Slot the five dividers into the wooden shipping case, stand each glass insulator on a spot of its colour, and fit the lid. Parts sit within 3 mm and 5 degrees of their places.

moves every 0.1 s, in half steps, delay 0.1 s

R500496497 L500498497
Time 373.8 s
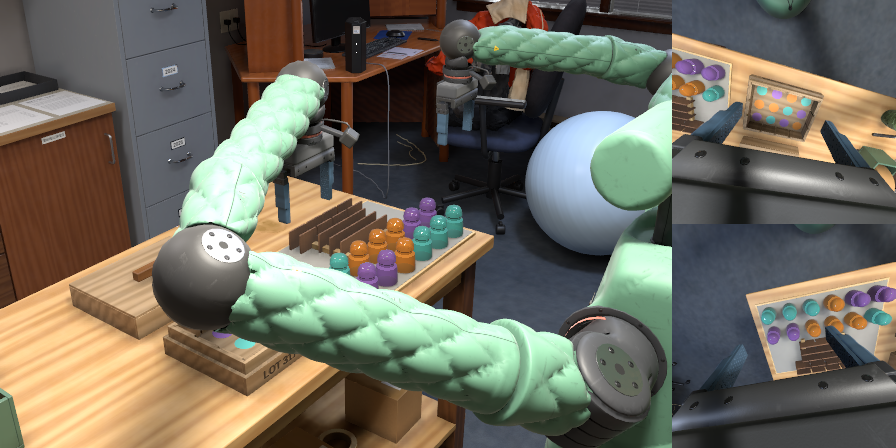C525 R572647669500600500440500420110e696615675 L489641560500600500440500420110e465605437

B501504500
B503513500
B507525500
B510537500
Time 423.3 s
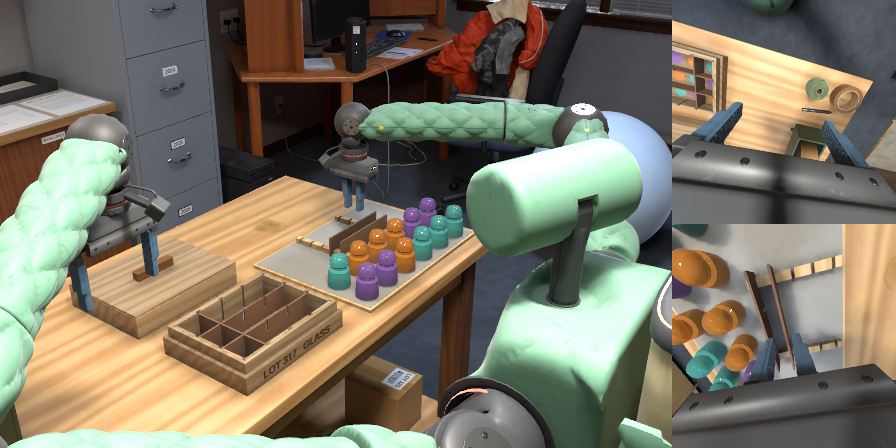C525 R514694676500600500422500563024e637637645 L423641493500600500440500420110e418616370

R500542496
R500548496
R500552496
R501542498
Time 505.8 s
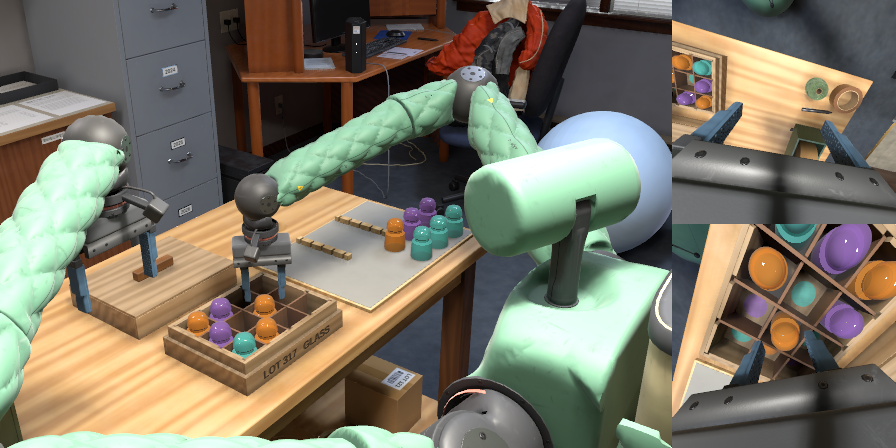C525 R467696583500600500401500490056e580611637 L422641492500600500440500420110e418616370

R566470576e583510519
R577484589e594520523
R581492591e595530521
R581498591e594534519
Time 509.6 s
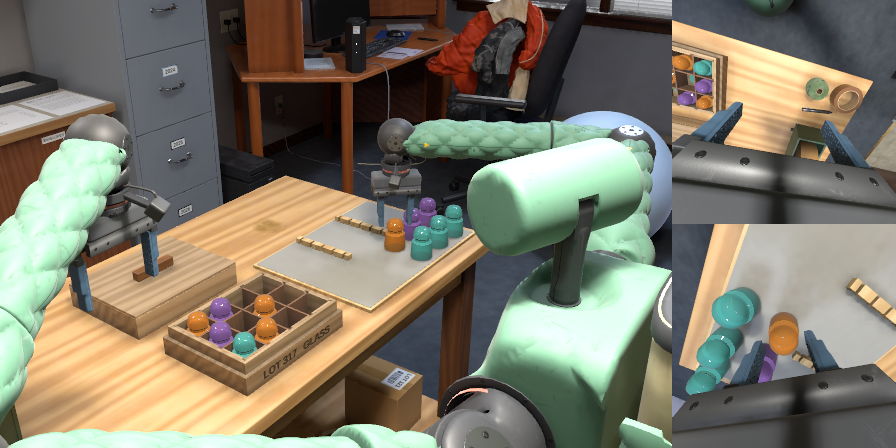C525 R538702668500600500401500490056e662647639 L422641493500600500440500420110e418616370

R500500496500500500460
R499498497500500500460
hold
R501498498
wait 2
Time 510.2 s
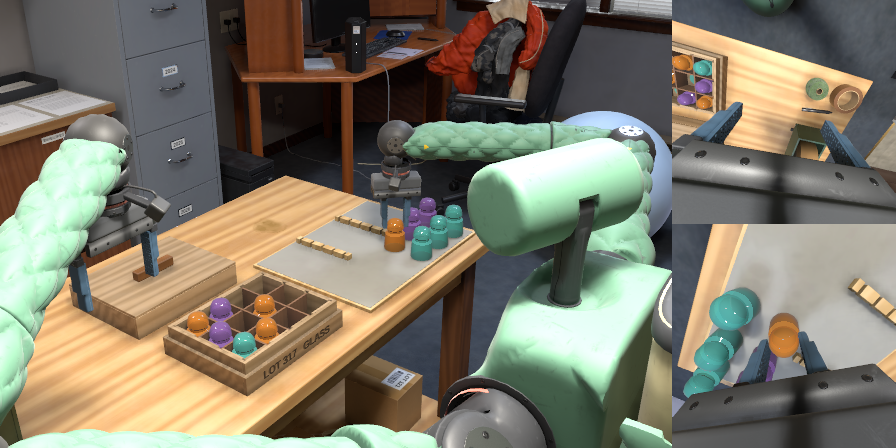C525 R538702668500600500401500490040e662648639 L422641493500600500440500420110e418616370

hold
R501478498
R499454497
R498420495
R497398489
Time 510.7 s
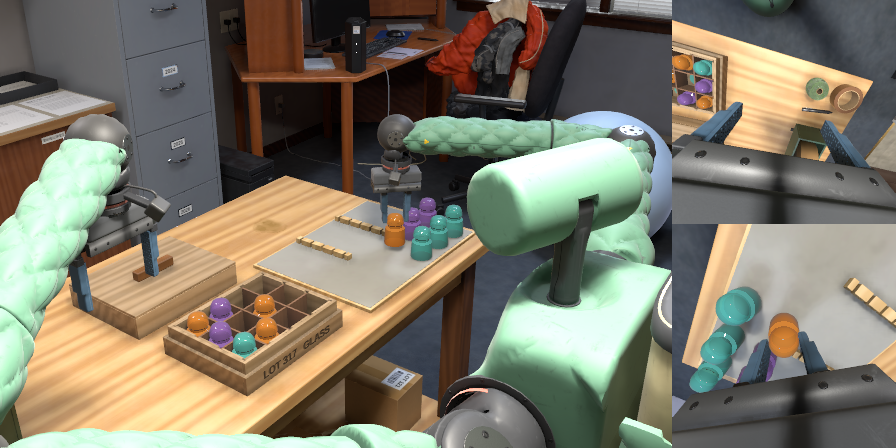C525 R538697668500600500401500490040e662647639 L422641493500600500440500420110e418616370

R482400474
R465414456
R445440434
R434462419e439450513
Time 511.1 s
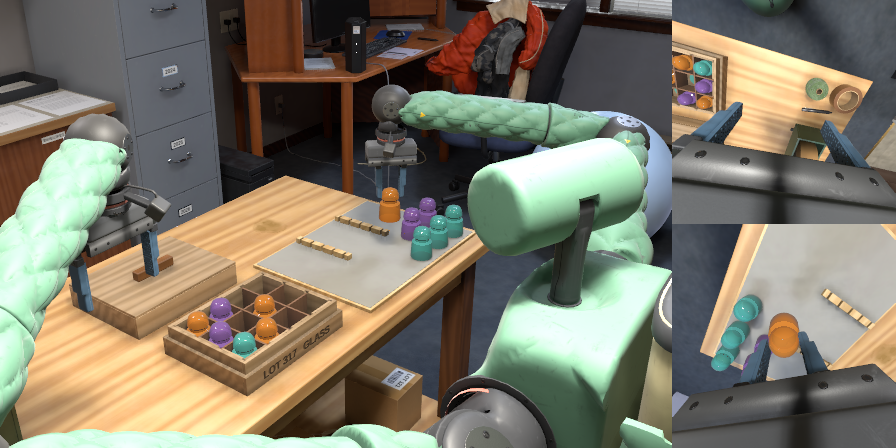C525 R531678660500600500401500490040e655640640 L422641493500600500440500420110e418616370

R427482411
R427490408
R425496408e421456512
R426496410e417456510
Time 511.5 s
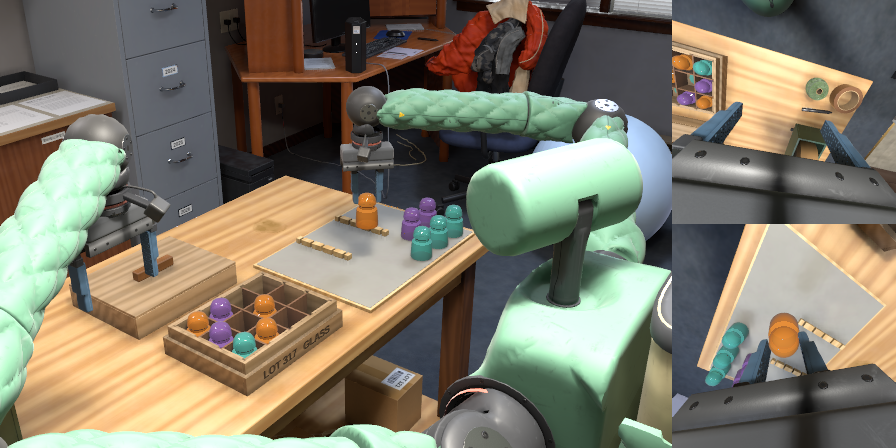C525 R518676644500600500401500490040e646633642 L422641493500600500440500420110e418616370

R423494407e409456508
R423496407e401460506
R423496407e403458503
R425496408e401460499
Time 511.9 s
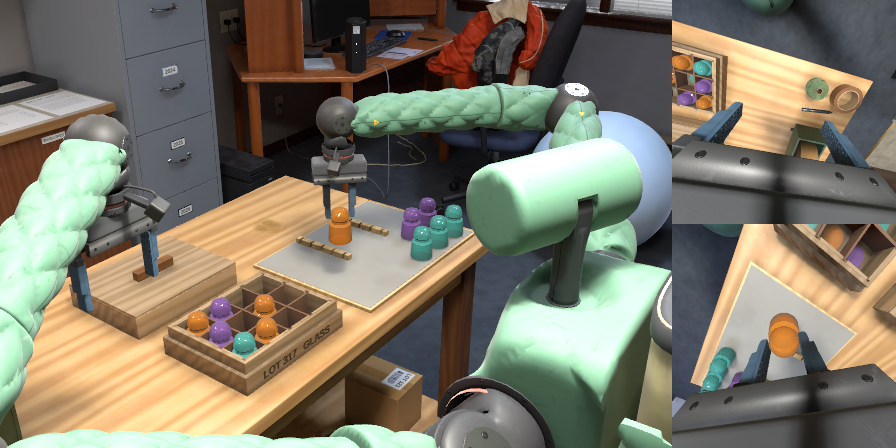C525 R501676624501600500401501490040e625622643 L422641493500600500440500420110e418616370

R425494408e395462496
R424496409e393464493
R427498411e393468488
R429504412e392474485
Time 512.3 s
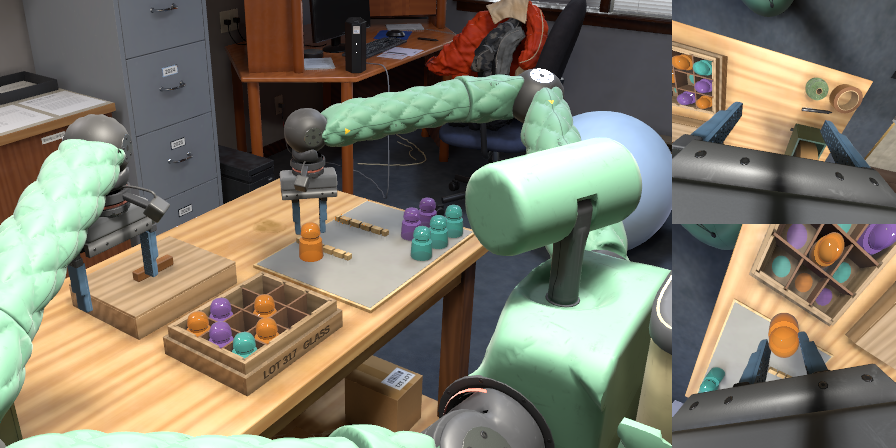C525 R485677605501600500401501490040e606614642 L422641493500600500440500420110e418616370

R439518427e405486487
R456532447e425496492
R478536473e451510499
R494526490
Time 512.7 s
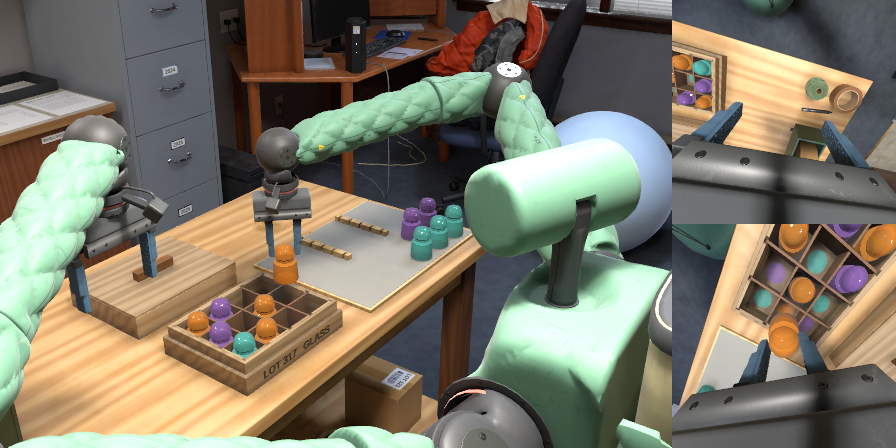C525 R475682594501600500401501490040e593612640 L422641492500600500440500420110e418616370

R501514498
hold
R503496499
hold
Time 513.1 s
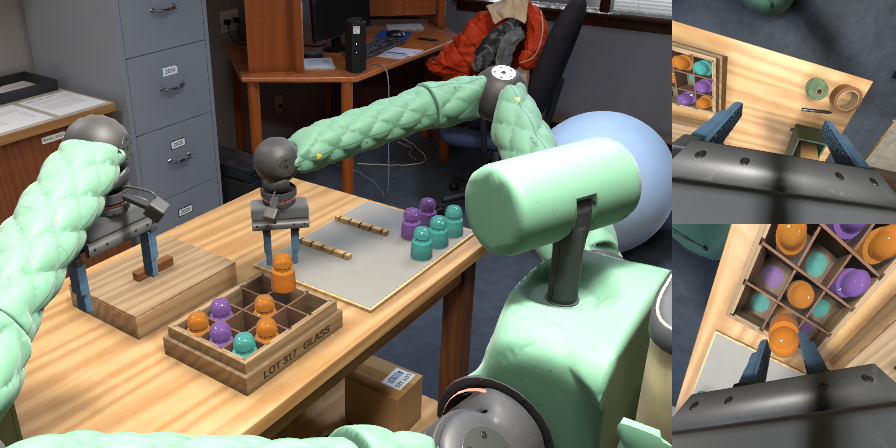C525 R475685593500600500401500490040e591613640 L422641492500600500440500420110e418616370

hold
hold
R504496502
hold
R504498500
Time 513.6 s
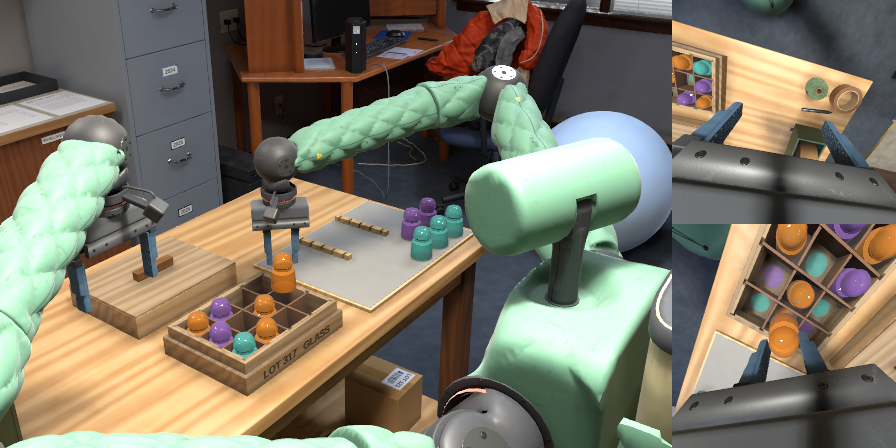C525 R475685593500600500401500490040e591613640 L422641492500600500440500420110e418616370

hold
hold
hold
R504506502
R504518502
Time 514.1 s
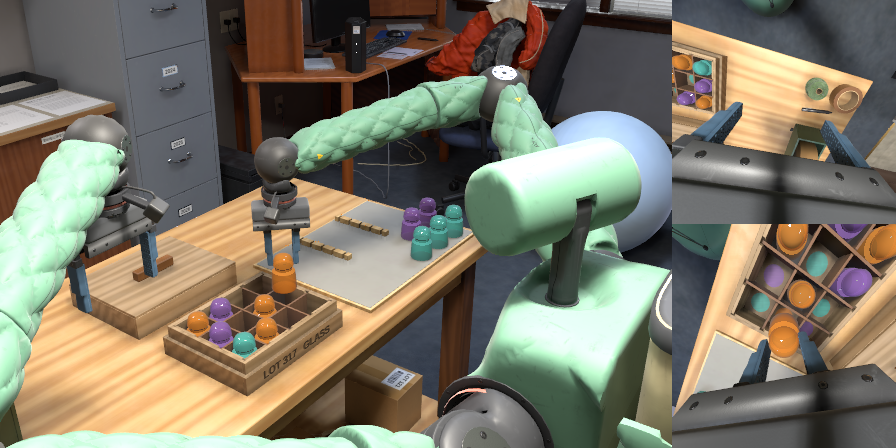C525 R475686593500600500401500490040e591614640 L422641492500600500440500420110e418616370

R504526502
R504528500
R504536500
R503542499e482518504
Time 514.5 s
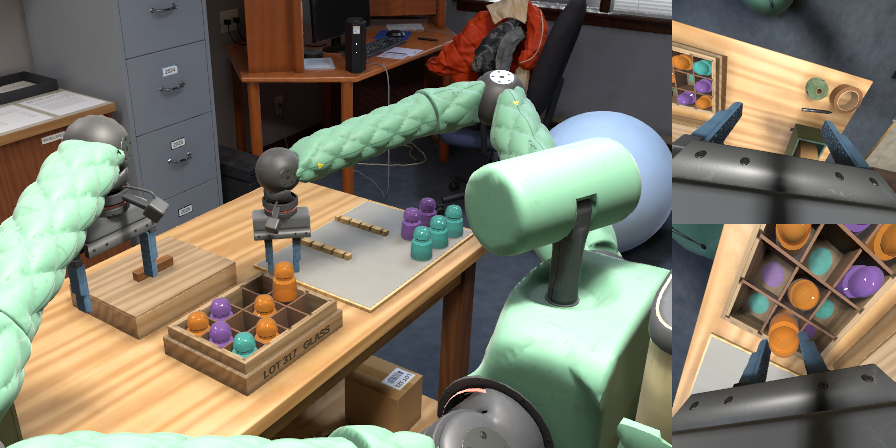C525 R475693593500600500401500490040e591617642 L422641492500600500440500420110e418616370

R502544501e482518504
R503542499e482520504
R503530499e485518503
R503518499
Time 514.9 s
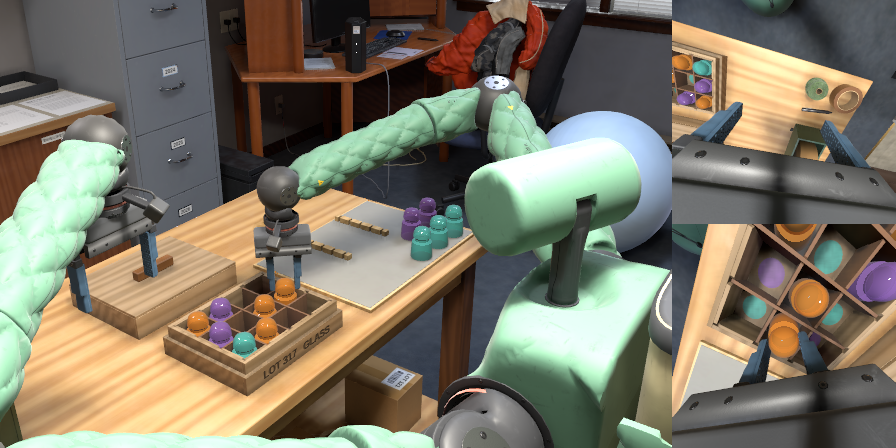C525 R475702593500600500401500490040e589620642 L422641492500600500440500420110e418616370

hold
hold
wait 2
R502500501500500500516
hold
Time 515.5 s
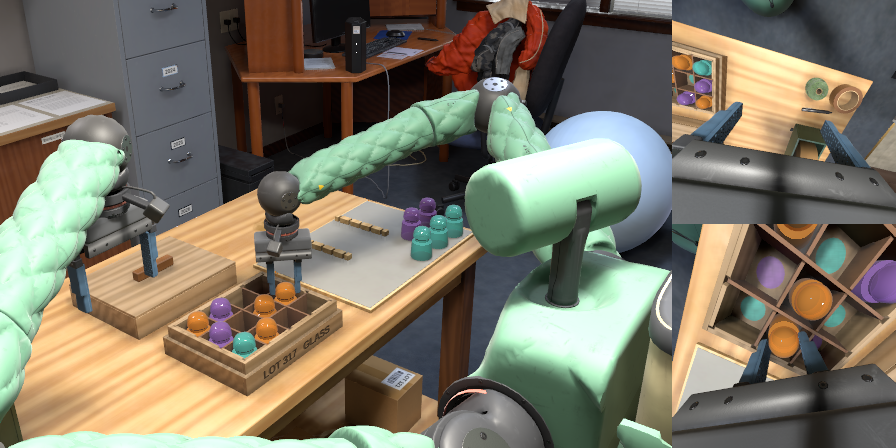C525 R475702593500600500401500490040e589620642 L422641492500600500440500420110e418616370

hold
hold
R503488499
R503468499
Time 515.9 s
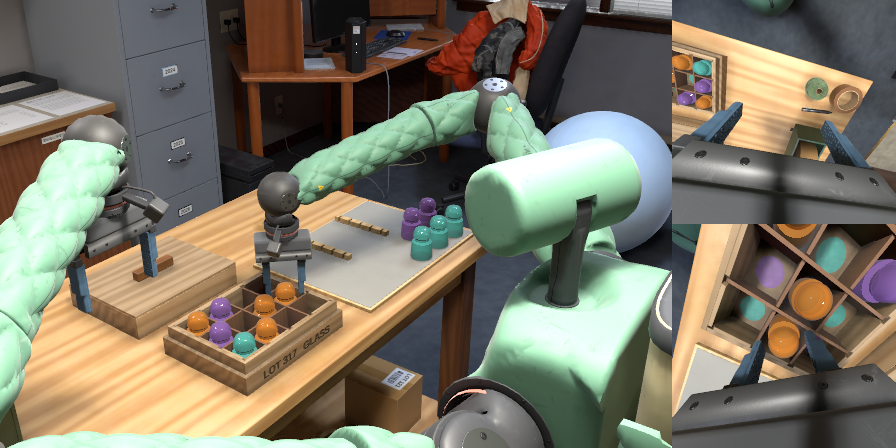C525 R475703594500600500401500490056e589620642 L422641492500600500440500420110e418616370

R512452507
R526446519
R550454538e556498505
R574466558e583508510
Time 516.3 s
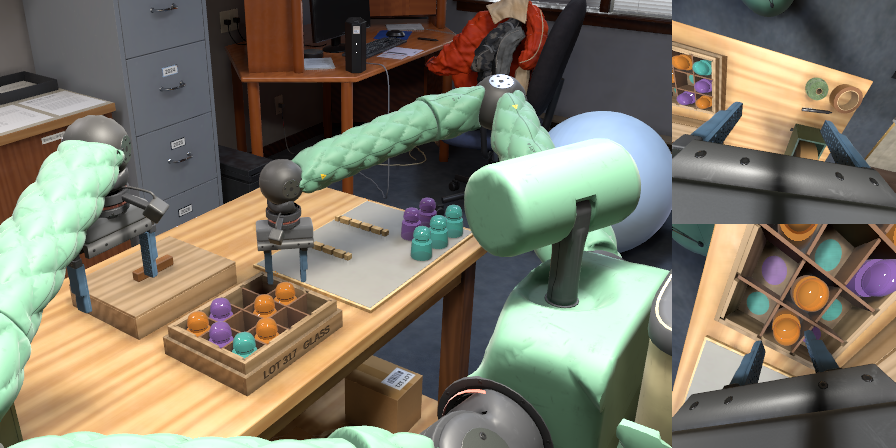C525 R478694596500600500401500490056e597618643 L422641492500600500440500420110e418616370

R589480568e598522512
R593492572e603534512
R593498572e603540507
R595498573e603540503
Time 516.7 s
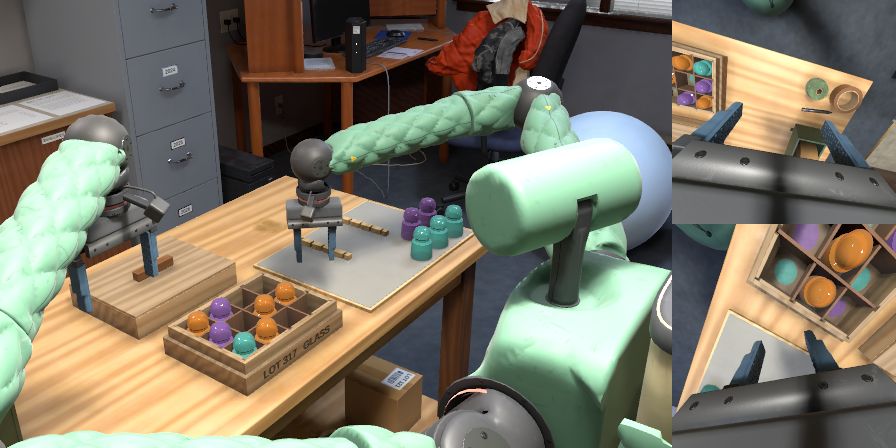C525 R496691610500600500401500490056e620624645 L422641492500600500440500420110e418616370

R593496572
R593496572
R595498573
R593498572e589546486
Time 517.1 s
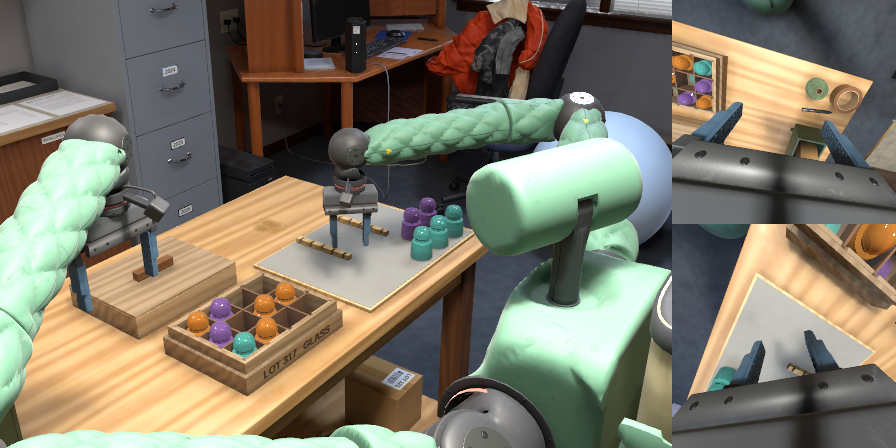C525 R512691623500600500401500489056e637631644 L422641493500600500440500420110e418616370

R593498572e585544482
R590496569e578548481
R589496571e575552479
R589498571e567546477
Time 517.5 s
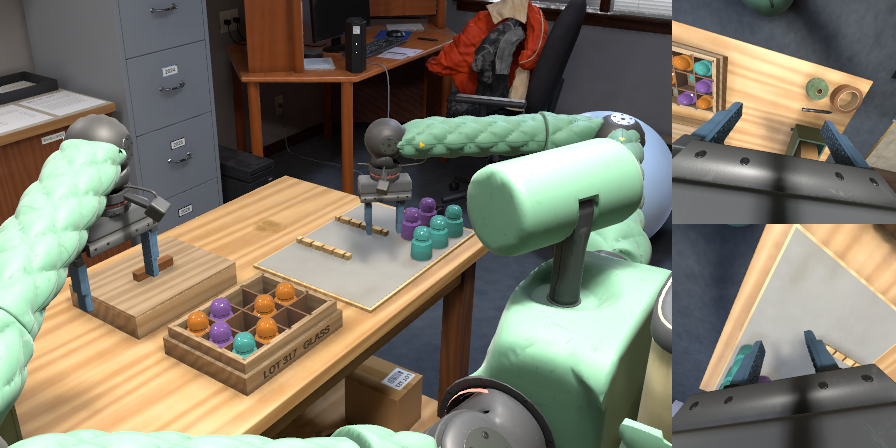C525 R531691638500600500401500489056e658643640 L423641493500600500440500420110e418616370

R585502566
R573504555
R559506543
R539510528
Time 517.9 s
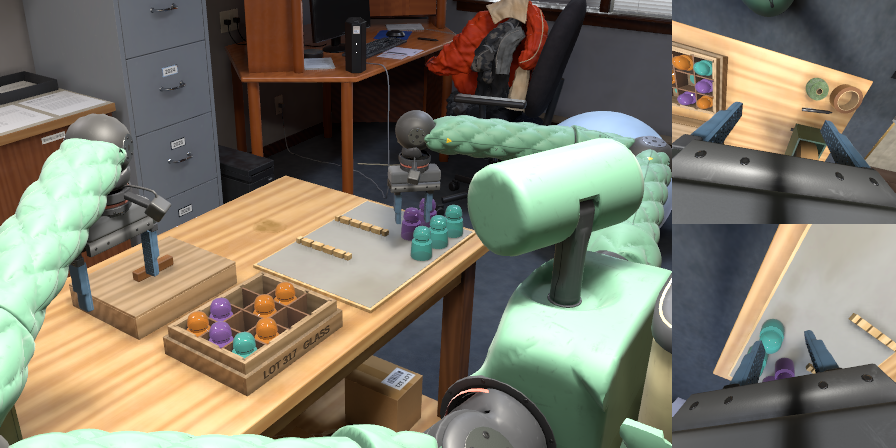C525 R550692653500600500401500489056e675655633 L423641493500600500440500420110e418616370

R518508512
R505502503
hold
hold
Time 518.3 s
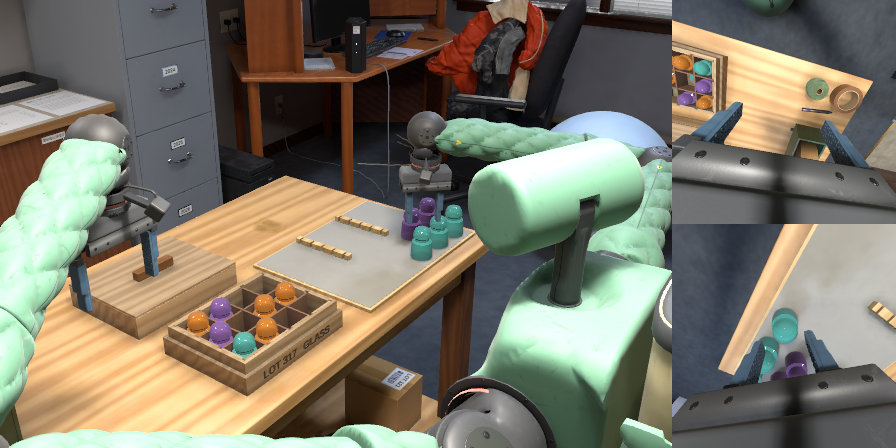C525 R554694656500600500401500490056e676657632 L422641493500600500440500420110e418616370

hold
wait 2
R498496495
hold
R498496495
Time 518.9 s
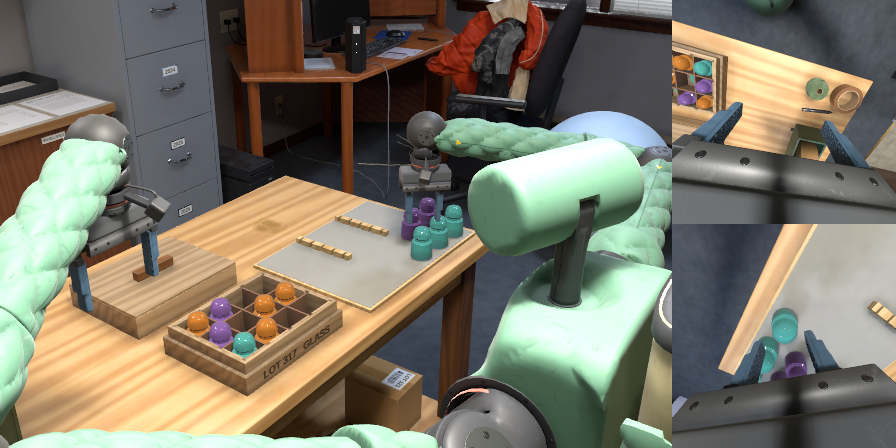C525 R553694656500600500401500490056e676657633 L422641493500600500440500420110e418616370

hold
hold
R499506497
R499518497
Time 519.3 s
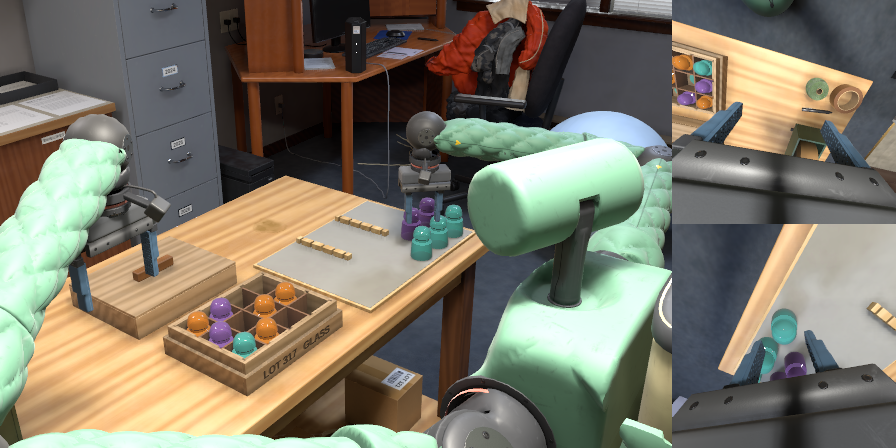C525 R553694656500600500401500490056e676657633 L422641493500600500440500420110e418616370

R501530498
R501534498
R501526498
R499516497500500500460
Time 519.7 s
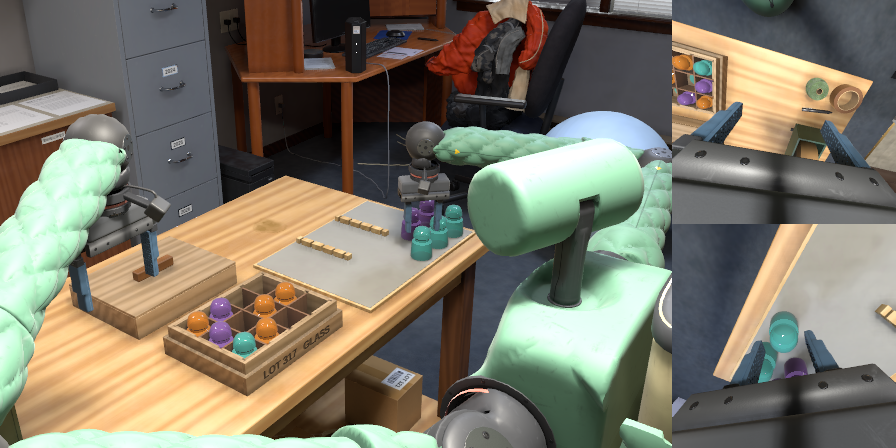C525 R553701656500600500401500490056e677658632 L422641493500600500440500420110e418616370

R499506497500500500460
R502502496500500500460
R502500496502500501460
hold
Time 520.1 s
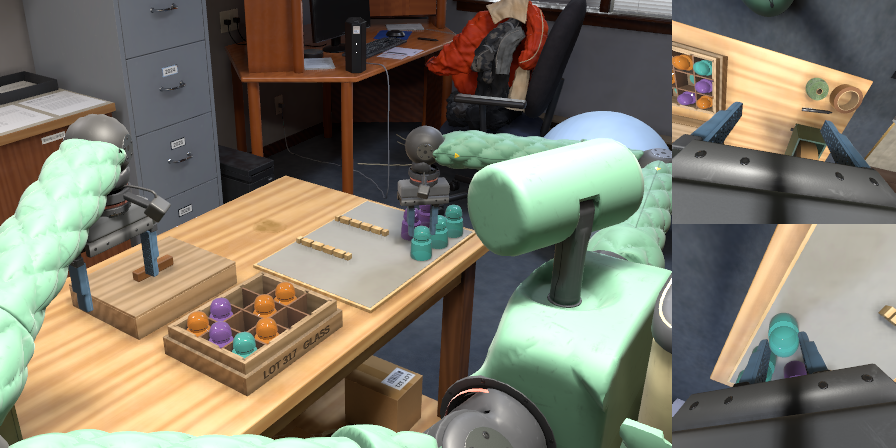C525 R553702656500600500401500490040e677658632 L422641493500600500440500420110e418616370

hold
hold
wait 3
R501480498
R501456498
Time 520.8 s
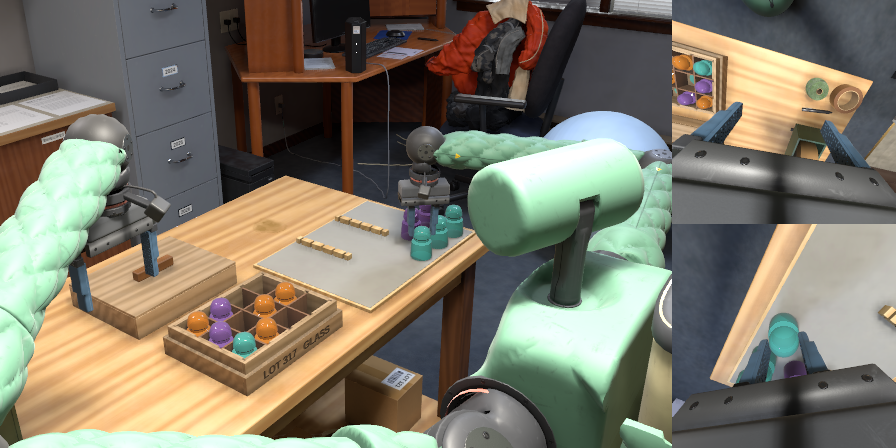C525 R553702656499600500401499490040e677659632 L422641493500600500440500420110e418616370

R499424497
R496400491
R482398479e467454514
R463412464
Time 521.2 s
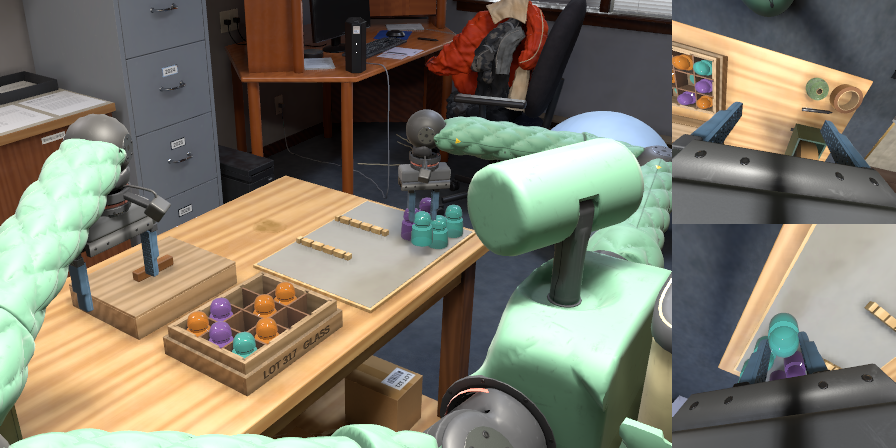C525 R553690656500600500401500490040e676656633 L422641493500600500440500420110e418616370

R442438446
R426462431
R416478423
R415490421e417436524
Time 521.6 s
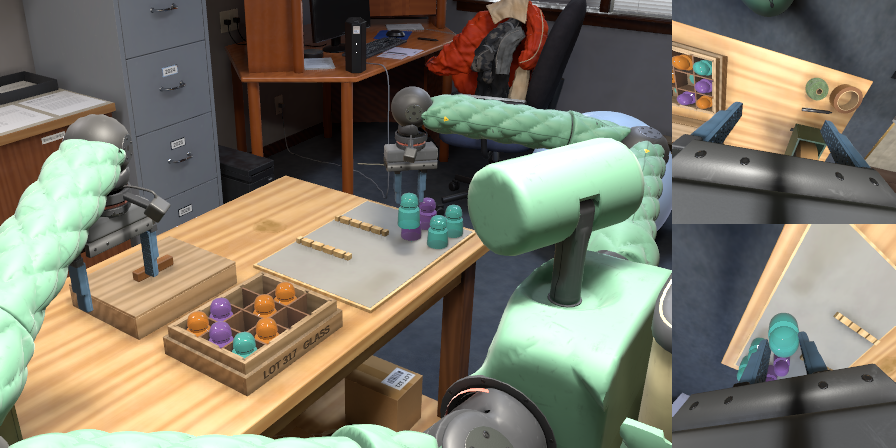C525 R542677646500600501401500490040e666645637 L422641493500600500440500420110e418616370

R416494423e414436520
R414494420e408438519
R414496420e400442517
R414496420e395446514
